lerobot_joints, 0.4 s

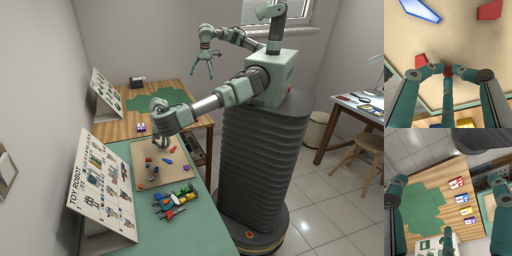R joints 102 29 -82 108 -119 124 128, 441 -101 310, 0 0 -100, 0 100 0, 142, tips 0 -82 147, 71 41 147, -71 41 147. L joints 65 61 -84 107 -135 94 79, 436 346 34, 0 0 -100, 50 87 0, 17, tips 0 17 146, 15 -8 147, -14 -8 147. Torso joints 396. Base. Camera -230 1049 748, 47 -70 -54, -83 -55 -1
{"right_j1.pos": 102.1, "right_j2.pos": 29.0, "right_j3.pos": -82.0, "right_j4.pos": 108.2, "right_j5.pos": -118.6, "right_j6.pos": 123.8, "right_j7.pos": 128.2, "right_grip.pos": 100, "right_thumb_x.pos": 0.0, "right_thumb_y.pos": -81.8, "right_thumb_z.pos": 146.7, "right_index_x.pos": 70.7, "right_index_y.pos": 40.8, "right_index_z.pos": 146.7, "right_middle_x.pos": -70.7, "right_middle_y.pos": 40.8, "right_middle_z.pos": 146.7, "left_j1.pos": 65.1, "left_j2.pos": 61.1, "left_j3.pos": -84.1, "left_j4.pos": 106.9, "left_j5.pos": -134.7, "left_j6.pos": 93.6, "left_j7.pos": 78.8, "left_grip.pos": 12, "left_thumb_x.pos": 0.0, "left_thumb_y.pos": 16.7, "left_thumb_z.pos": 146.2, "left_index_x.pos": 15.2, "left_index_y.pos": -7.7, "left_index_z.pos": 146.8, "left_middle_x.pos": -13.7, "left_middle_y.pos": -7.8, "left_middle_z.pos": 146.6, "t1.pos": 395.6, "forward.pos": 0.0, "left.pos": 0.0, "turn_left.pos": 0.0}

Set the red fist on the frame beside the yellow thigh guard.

{"right_j1.pos": 102.1, "right_j2.pos": 29.0, "right_j3.pos": -82.0, "right_j4.pos": 108.3, "right_j5.pos": -118.6, "right_j6.pos": 123.8, "right_j7.pos": 128.3, "right_grip.pos": 100, "right_thumb_x.pos": 0.0, "right_thumb_y.pos": -81.8, "right_thumb_z.pos": 146.7, "right_index_x.pos": 70.7, "right_index_y.pos": 40.8, "right_index_z.pos": 146.8, "right_middle_x.pos": -70.7, "right_middle_y.pos": 40.8, "right_middle_z.pos": 146.8, "left_j1.pos": 66.4, "left_j2.pos": 68.0, "left_j3.pos": -81.4, "left_j4.pos": 113.7, "left_j5.pos": -133.4, "left_j6.pos": 97.6, "left_j7.pos": 86.9, "left_grip.pos": 1, "left_thumb_x.pos": 0.0, "left_thumb_y.pos": 13.0, "left_thumb_z.pos": 143.9, "left_index_x.pos": 9.2, "left_index_y.pos": -4.8, "left_index_z.pos": 143.9, "left_middle_x.pos": -8.7, "left_middle_y.pos": -5.2, "left_middle_z.pos": 144.4, "t1.pos": 395.6, "forward.pos": 0.0, "left.pos": 0.0, "turn_left.pos": 0.0}
